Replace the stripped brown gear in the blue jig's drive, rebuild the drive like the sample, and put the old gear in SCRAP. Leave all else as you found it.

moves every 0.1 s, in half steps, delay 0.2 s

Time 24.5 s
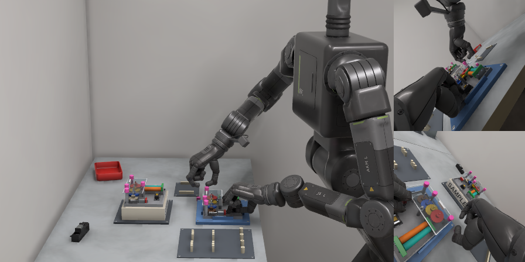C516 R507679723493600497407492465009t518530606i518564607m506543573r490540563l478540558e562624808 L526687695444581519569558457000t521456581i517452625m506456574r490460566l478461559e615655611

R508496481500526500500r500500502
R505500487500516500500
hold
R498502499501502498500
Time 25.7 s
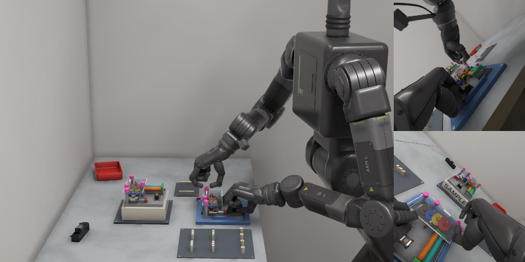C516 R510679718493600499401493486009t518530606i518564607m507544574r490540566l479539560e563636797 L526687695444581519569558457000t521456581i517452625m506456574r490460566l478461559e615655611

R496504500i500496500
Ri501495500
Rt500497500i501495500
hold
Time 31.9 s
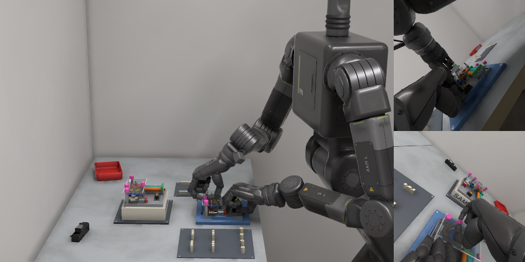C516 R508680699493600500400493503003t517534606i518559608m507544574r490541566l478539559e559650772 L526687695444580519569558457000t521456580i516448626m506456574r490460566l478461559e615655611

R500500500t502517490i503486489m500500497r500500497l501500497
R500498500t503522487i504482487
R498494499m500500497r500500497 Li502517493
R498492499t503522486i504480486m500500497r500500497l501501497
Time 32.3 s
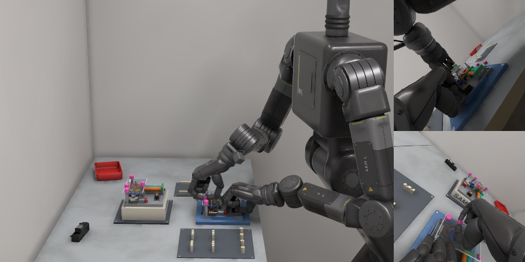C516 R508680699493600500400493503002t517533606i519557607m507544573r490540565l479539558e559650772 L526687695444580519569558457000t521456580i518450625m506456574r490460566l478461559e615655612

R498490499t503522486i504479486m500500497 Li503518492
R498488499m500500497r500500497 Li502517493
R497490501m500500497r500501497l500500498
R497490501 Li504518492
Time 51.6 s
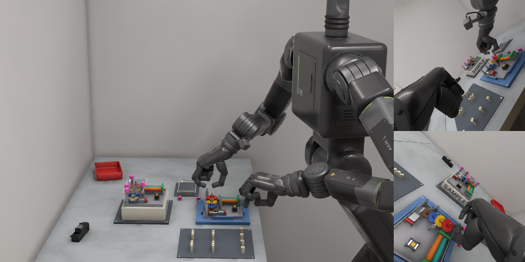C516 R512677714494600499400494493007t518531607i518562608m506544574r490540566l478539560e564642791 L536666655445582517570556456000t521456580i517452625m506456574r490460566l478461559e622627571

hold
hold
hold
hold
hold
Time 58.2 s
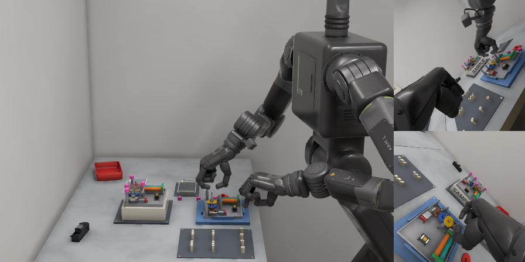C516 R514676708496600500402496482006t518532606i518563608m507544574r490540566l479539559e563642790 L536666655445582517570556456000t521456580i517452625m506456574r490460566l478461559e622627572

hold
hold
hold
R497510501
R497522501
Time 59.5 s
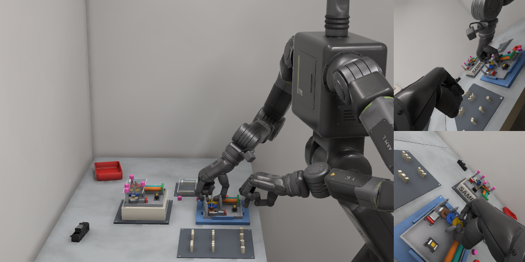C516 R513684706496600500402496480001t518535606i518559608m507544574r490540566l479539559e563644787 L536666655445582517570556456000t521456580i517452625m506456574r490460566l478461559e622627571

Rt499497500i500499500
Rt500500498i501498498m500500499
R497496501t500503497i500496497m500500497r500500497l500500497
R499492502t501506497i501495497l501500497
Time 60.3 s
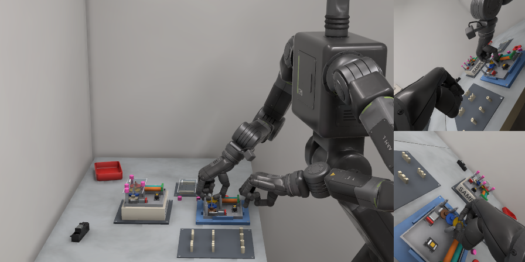C516 R513683706497600500402497481000t518536605i519555607m507544571r490540563l479539556e563644787 L536666655445582517570556456000t521456580i517452625m506456574r490460566l478461559e622627571

R497488501m500500497r500501498l500500498
R497488501t500503499i500497498
R499486502
R500482500
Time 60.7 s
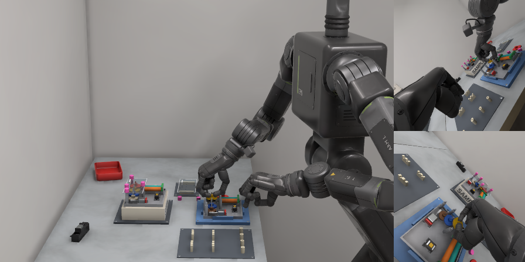C516 R513681706496600500402496481000t518536606i519555608m507544567r490541560l479540554e562644786 L536666655445582517570556456000t521456580i517452625m506456574r490460566l478461559e622627571

R500482500
R498482499
R497488501
R497494501
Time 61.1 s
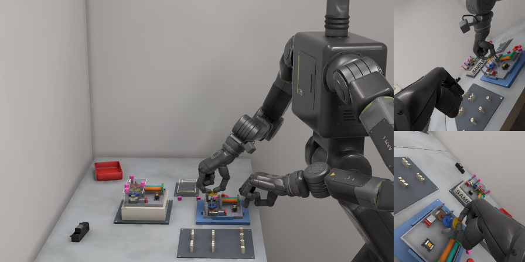C516 R513677706496600500402496480000t518536606i519555608m507544566r490541559l479540553e562644786 L536666655445582517570556456000t521456580i517452625m506456574r490460566l478461559e622627571

hold
hold
R498492517
R499486540
R499488574e515446578
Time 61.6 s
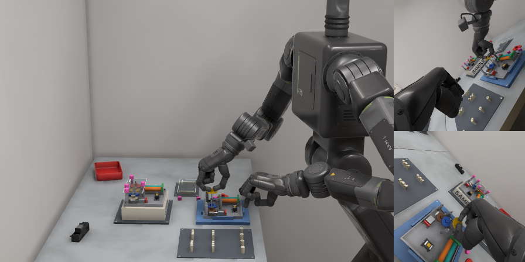C516 R513676706496600500402496480000t518536606i519555608m507544566r490541559l479540553e561644786 L536666655445582517570556456000t521456580i517452625m506456574r490460566l478461559e622627571

R500498598e525420602
R499514613
R499530613498500499500
R500550602
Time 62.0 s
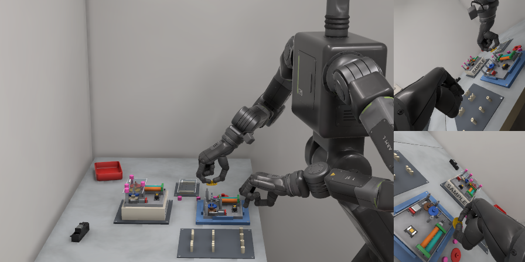C516 R513674719496600500402496480000t518536606i519555608m507544566r490541559l479540553e564635799 L536666655445582517570556456000t521456580i517452625m506456574r490460566l478461559e623627571

R500562581r500501499l500501500
R500566552t501504498i501496498m500501499l500501499
R499556527t501503499i501497499
R498538508t500501500i500499500m500500499
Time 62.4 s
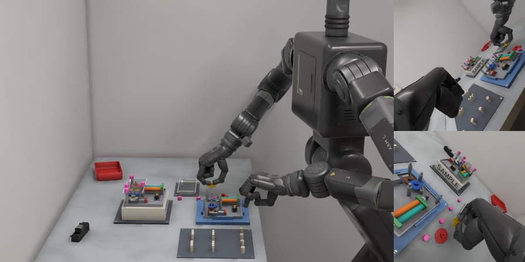C516 R514685740497600499402496480000t518536606i519555608m507544566r490542559l479541553e571617814 L536666655445582517570556456000t521456580i517452625m506456574r490460566l478461559e622627572

R499520502t500499500i500501500m500499501r500499501l500499501
R498506499t500498500
Rt500498500i500502500
Rt500497500i500503500
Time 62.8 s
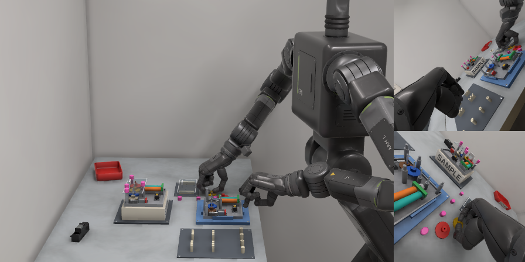C516 R514692742497600499402496480000t518535606i519556608m507544566r490541559l478540553e573618814 L536666655445582517570556456000t521456580i517452625m506456574r490460566l478461559e622627571

Rt500496500i499504500
Rt500498500i499505500m500500503r500500502l500500502
Rm500500505r500500503l501499503
Rm499500506r500500504l501498503
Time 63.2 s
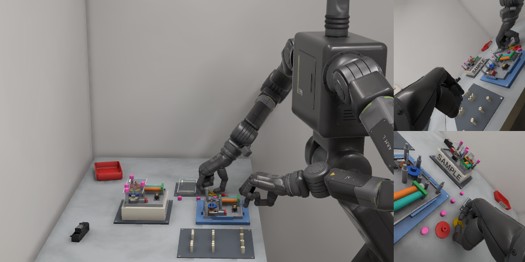C516 R514692742497600499402496480005t518532606i518559608m507544566r490541559l478540554e574618814 L536666655445582517570556456000t521456580i517452625m506456574r490460566l478461559e622627572

R499498497m499500505l501499503
Rm500500502
Rm500500502r499500502
R498500499l500500501
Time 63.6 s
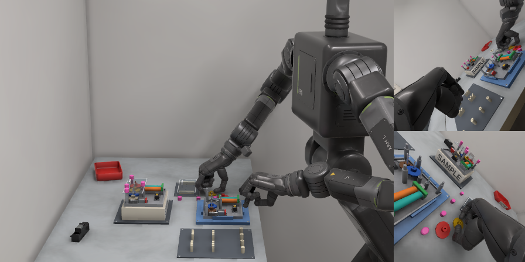C516 R514692742497600499402496481006t518532606i518563608m506543573r491541563l479538558e574618814 L536666655445582517570556456000t521456580i517452625m506456574r490460566l478461559e622627572

Rr500500502l500500501
hold
R498494499
R498484499
R498464490502504501500
R497442476503512499500e486510493
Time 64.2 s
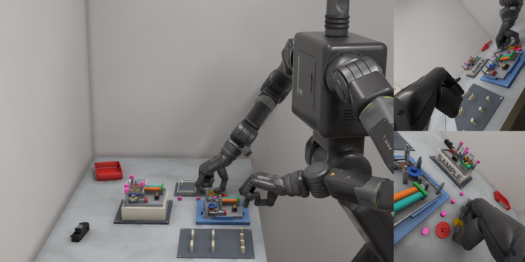C516 R514691742497600499402496481006t518532606i518563608m506543574r490541566l479539559e574618814 L536666655445582517570556456000t521456580i517452625m506456574r490460566l478461559e622627572

R498432449504520500500e478550464
R498440418507528499500e472606420
R497454394509534500500r500499500e469642370
R497470381509536500500e462642337
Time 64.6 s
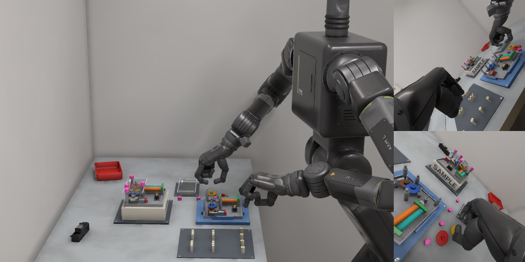C516 R514681736496600501401496490006t518532606i518563608m506543574r490541566l479539559e571621812 L536666655445582517570556456000t521456580i517452625m506456574r490460566l478461559e622627572

R497484381509536500500e460616323
R498496384509536500500e463588322
R498504402509532500500
R499514429507526499500
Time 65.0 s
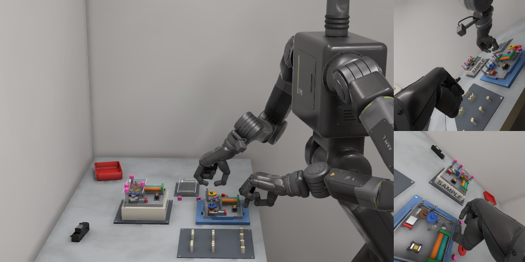C516 R514675713497600507401496514006t518532606i518563608m506543574r490540566l479539559e564647783 L536666655445582517570556456000t521456580i517452625m506456574r490460566l478461559e622627572

R498516461504516500500e507520431
R499510486502508501500e511510470
Re506502492
hold
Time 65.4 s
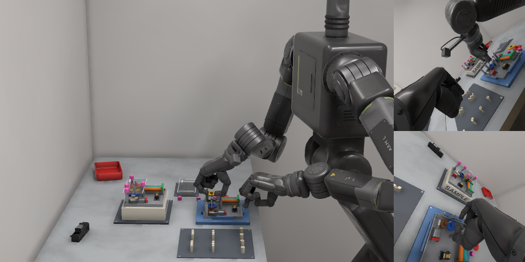C516 R514678701498599512405495530006t518532606i518563608m506543574r490540566l479539559e561655760 L536666655445582517570556456000t521456580i517452625m506456574r490460566l478461559e623627571

hold
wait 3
R498500504
hold
hold
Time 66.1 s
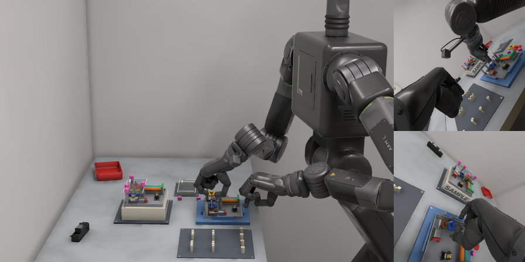C516 R514678701498599512405495530006t518532606i518563608m506543574r490540566l479539559e562655759 L536666655445582517570556456000t521456580i517452625m506456574r490460566l478461559e623627572

hold
R496514503e518506496
R496526503e534510495
R498534504e533508497
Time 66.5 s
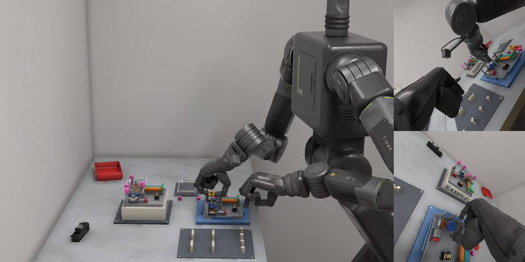C516 R514678701498599512405495530006t518532606i518563608m506543574r490540566l479539559e562655759 L536666655445582517570556456000t521456580i517452625m506456574r490460566l478461559e623627572

R499528502
R497522501
R497516501t499503500i500497499
R496510503t500505500i501494500
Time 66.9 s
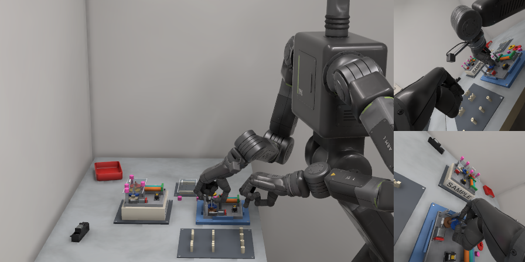C516 R513683701498599512405495530006t518532606i518563608m506543574r490540566l479539559e568657758 L536666655445582517570556456000t521456580i517452625m506456574r490460566l478461559e623627571

hold
Ri500495500
R499500502t500497500i500495500
Ri500497500
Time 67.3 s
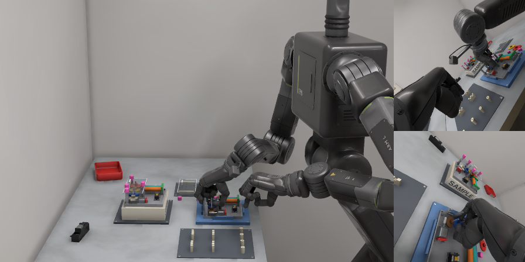C516 R513686701498599512405494530000t518535606i519558608m506543574r490540566l479539559e568657759 L536666655445582517570556456000t521456580i517452625m506456574r490460566l478461559e622627571

Rt500500499i500498499
R499496502t500504498i501497497m500500497r500500498l500501498
R499490502t500507497i501495496r500500497l501500497
R497484501m500500497l501500497
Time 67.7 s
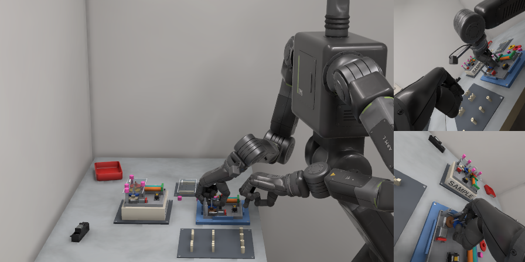C516 R513686701498599512405494530001t518533606i519555608m506543574r490540566l479539559e568657759 L536666655445582517570556456000t521456580i517452625m506456574r490460566l478461559e622627571

R498482499t501506498i501494497m500500497r500500497l501501497
R498484499m500500497r500500497l500500498
R499484502i501493497m500500497l500500498e507502490
R497484501m500500497r500500497l500500498e514504487
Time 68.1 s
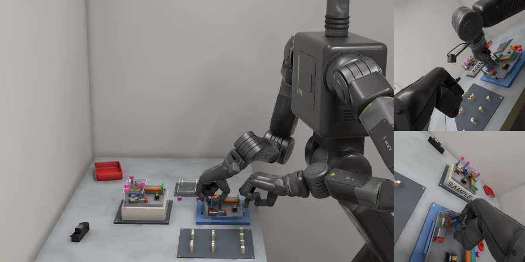C516 R513683701498599512405495530000t517535605i519555607m506543570r490540563l479539556e568657758 L536666655445582517570556456000t521456580i517452625m506456574r490460566l478461559e622627572

R499484502e514504487
R499484502m500500497r500501497l500501498e506504489
R497484501
R497482501
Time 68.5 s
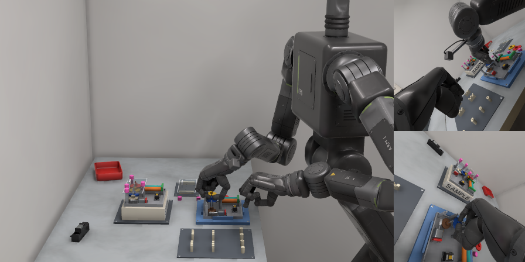C516 R513680701498599512405495530000t518535606i519554608m506543567r491540560l479539553e569657756 L536666655445582517570556456000t521456580i517452625m506456574r490460566l478461559e623627572

R497480501m500501498r499501499l500501499
hold
hold
R499500502m500501499r500501499l500501499
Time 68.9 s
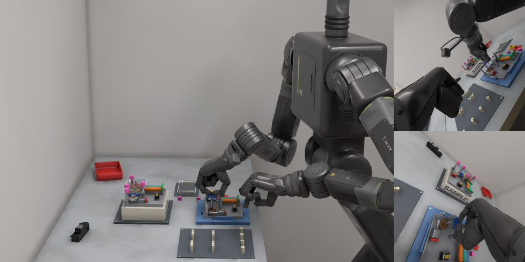C516 R513677701498599512405495530000t518535606i519554608m506544564r490541557l479540552e569658755 L536666655445582517570556456000t521456580i517452625m506456574r490460566l478461559e622627571

hold
hold
R505488512501498498500
R514480525501496498500e521500516
R531478548500492500500e564502529
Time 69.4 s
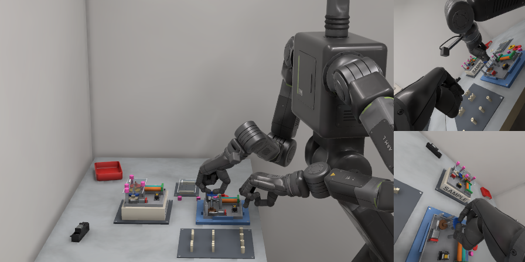C516 R513676701498599512405494530000t518535606i519554608m506545563r490542556l478542551e569658755 L536666655445582517570556456000t521456580i517452625m506456574r490460566l478461559e622627571

R545488569498490499500e604500543
R555500584500490500500e628490557
R557512589500490500500e626474574
R555526588502490501500e604454598
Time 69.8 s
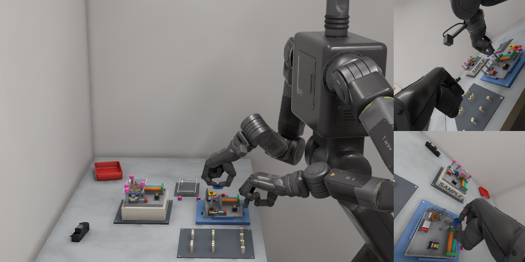C516 R519673709498599512403495525000t518535606i519554608m506545563r490542556l478542550e580658760 L536666655445582517570556456000t521456580i517452625m506456574r490460566l478461559e623627572

R552540582502490501500e577438615
R543556568500490500500
R535568554500492500500
R519562533500494500500
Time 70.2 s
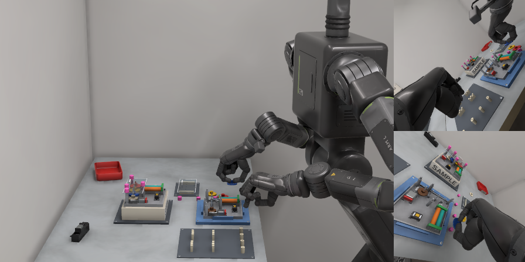C516 R531677726497599512402495519000t518535606i519554608m506545563r490542556l478542550e601650778 L536666655445582517570556456000t521456580i517452625m506456574r490460566l478461559e622627571

R509552516500494500500t500505497i501495497r500501500
R502532505t500502499i500498499
R499518502t500499500i500501500r500499500
R498506499r500499500
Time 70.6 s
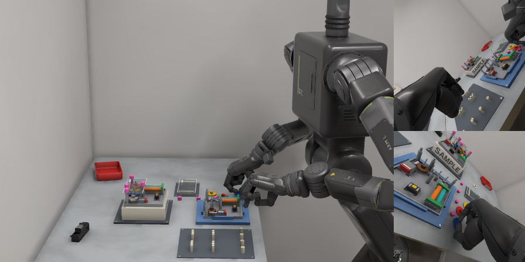C516 R536689734496599512401495514000t518535606i519554608m506545563r490542556l478542550e606641790 L536666655445582517570556456000t521456580i517452625m506456574r490460566l478461559e622627571

Rt500498500i500502500
Rt500497501i499503500
Rt500495500i499505499
Rt500497500i499506500m500499503r500499502l500499501
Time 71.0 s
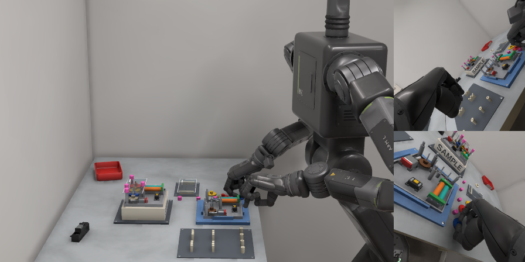C516 R536692734496599512401495513001t518534606i519556608m506545563r490542556l478542550e607640790 L536666655445582517570556456000t521456580i517452625m506456574r490460566l478461559e622627571

Rt500500499m500499506r500499504l500499503
Rt500502500l501498506
Rm500500506r500500506l500499504
Rm500500506
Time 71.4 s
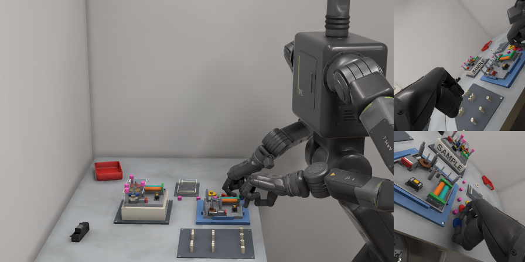C516 R536692734496599512401495513008t517530606i518562608m506544565r490541558l478541552e607641790 L536666655445582517570556456000t521456580i517452625m506456574r490460566l478461559e622627571

Rm500500502r500500504l500500502
Rm500500502
Rm500500502r500500502
Rm500500502l500500502
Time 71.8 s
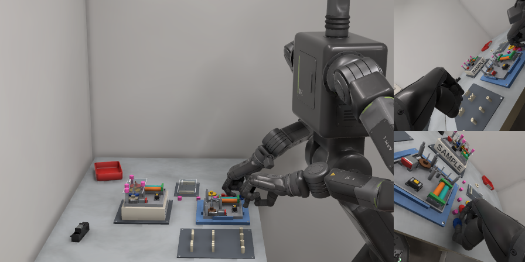C516 R536692734496599512401495513006t518532606i518562608m506544572r490540564l478540556e607641790 L536666655445582517570556456000t521456580i517452625m506456574r490460566l478461559e622627571

R498494499m500500502
R498484499
R497468496l501500501
R495450493l501499501e490504497
R490444485
